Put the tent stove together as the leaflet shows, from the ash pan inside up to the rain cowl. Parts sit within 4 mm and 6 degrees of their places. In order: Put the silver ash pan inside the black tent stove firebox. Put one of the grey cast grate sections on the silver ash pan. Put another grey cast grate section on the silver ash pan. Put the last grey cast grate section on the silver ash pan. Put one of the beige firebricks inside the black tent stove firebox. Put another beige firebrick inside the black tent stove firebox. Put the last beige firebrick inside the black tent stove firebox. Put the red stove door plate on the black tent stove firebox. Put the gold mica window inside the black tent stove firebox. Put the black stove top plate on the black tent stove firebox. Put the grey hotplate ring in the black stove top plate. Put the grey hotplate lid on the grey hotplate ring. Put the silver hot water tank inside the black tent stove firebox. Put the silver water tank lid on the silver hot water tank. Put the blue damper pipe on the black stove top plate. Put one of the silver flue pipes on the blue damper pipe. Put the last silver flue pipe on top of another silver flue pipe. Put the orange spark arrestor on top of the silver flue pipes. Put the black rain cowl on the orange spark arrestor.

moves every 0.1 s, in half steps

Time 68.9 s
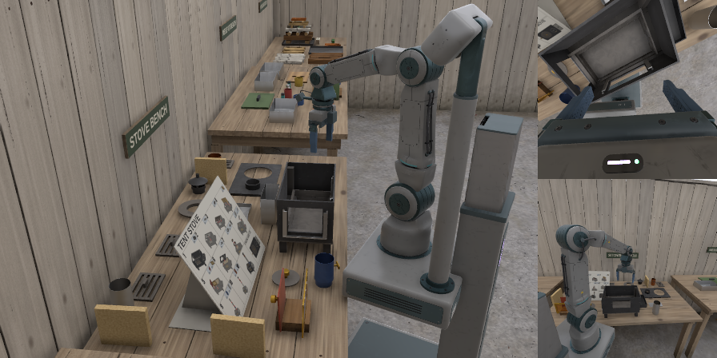C526 R540665646500600499551500586110e595583582

hold
R500496500
R500484500e500484500
R500468500e500468500
R500456500e500458500
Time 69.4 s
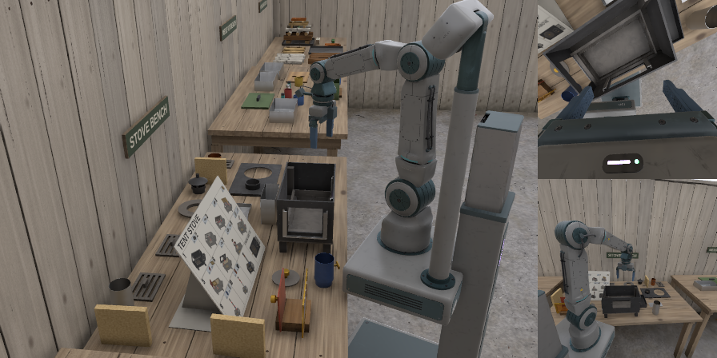C526 R540660646500600499551500586110e596580582

R500448500e502458499
R500452500e502458499
R500456500e500458500
R500460500e498458501
R500458500e500458500
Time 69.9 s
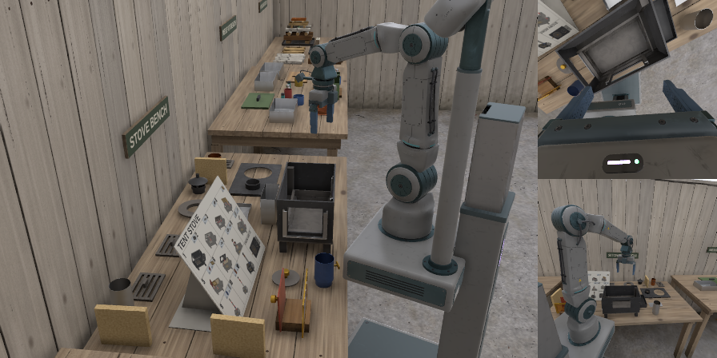C526 R540647646500600499551500586110e596568582

R500460500e500458500
R500460500e500458500
R500460500e500458500
R500464500e498458501
R500478500e497464502
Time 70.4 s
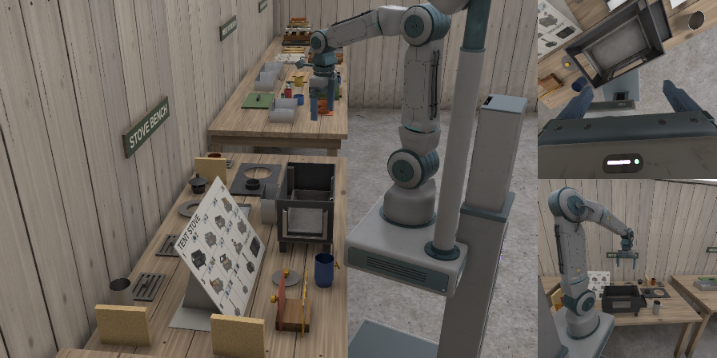C526 R540637646500600499551500586110e596557582

hold
hold
hold
hold
hold
R495486496500498500460
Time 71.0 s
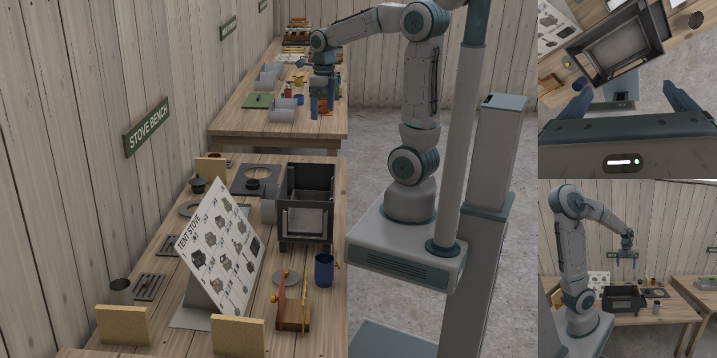C526 R540637646500600499551500586110e595555582

R487478489499496498460
R475498479498494497460
R461528471497488492460
R450558462494482489500
R445580456493478488500
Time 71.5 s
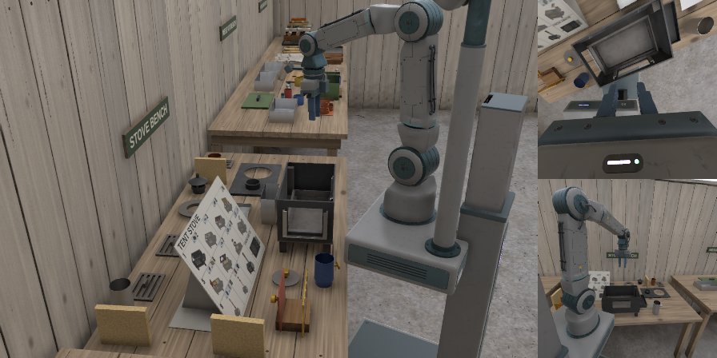C526 R532641640506600497543500590030e591555585

R445590456495476486500
R446592458495474486500
R446596458495476486500
R448598459497478485500
R449598461498480487500
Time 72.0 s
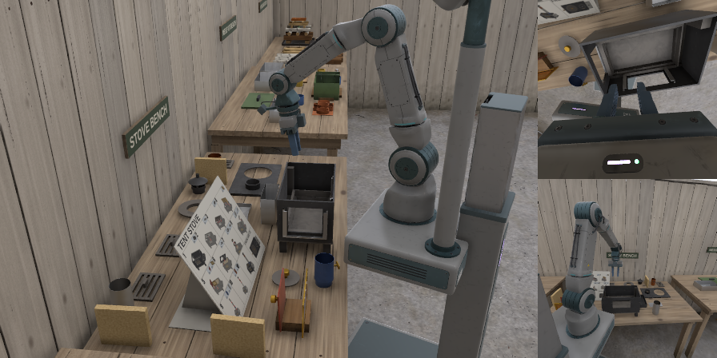C526 R518666629520598495522500598030e570560596

R454596464498482491500
R465584473499488496500
R477566482500494497500
R488538491
hold
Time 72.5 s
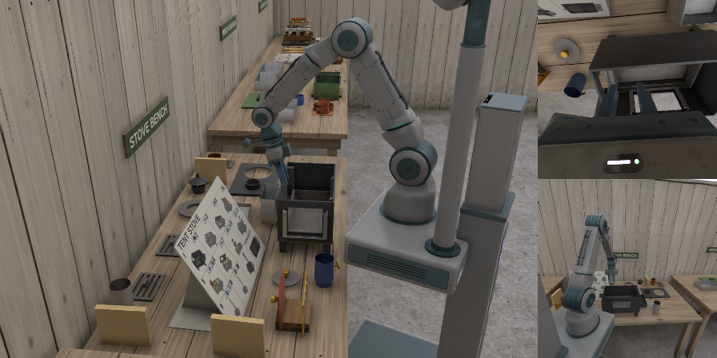C526 R509686622527596497512500599030e553568601

hold
hold
hold
hold
B498500497
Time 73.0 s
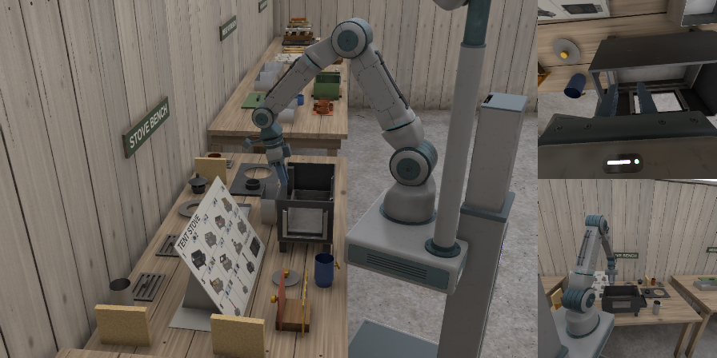C526 R510686622526596497512500599030e553568601

B490500489
B479500476
B468501462
R503498500 B458502450
B450503441
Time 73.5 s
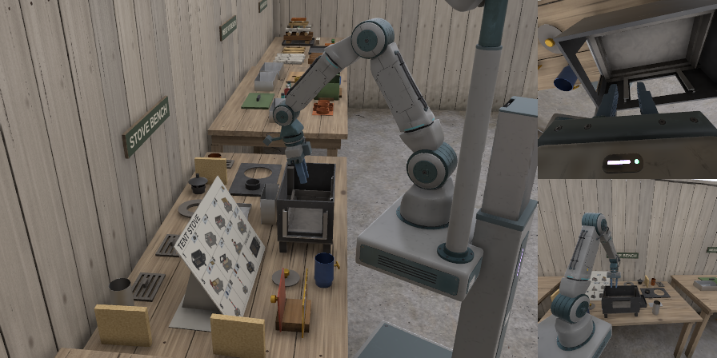C526 R529686626526596494525500597030e567568600

R503498500 B443503436
B438504430
B434505425
R503500500 B433505422
B433505424
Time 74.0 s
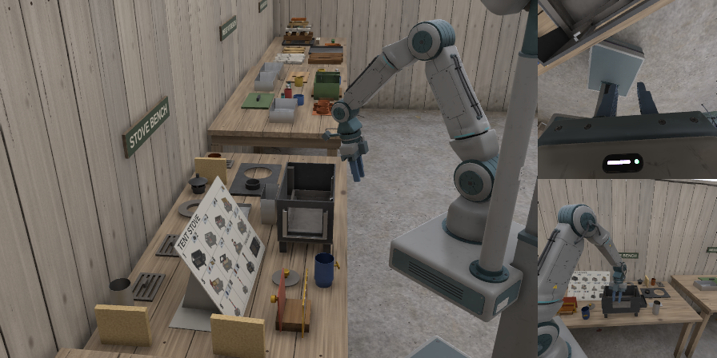C526 R575686625523596487550500587030e603568590

B435505427
B438504431
B444504438
R497500501 B451503445
R497500501 B460503455
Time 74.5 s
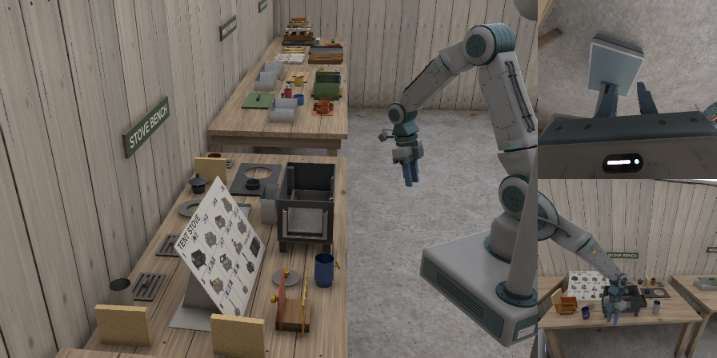C526 R613686613519597482570500572030e633568572

B470502468
B480501480
R498502501 B491501492
B501501496
R498502501 B510501493
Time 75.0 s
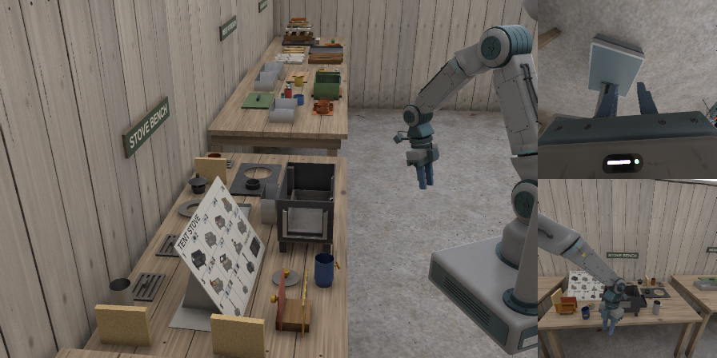C526 R620686609518597481573500568030e640568565

B518501487
B526500480
B533500473
R502500502 B540499469
B547499467
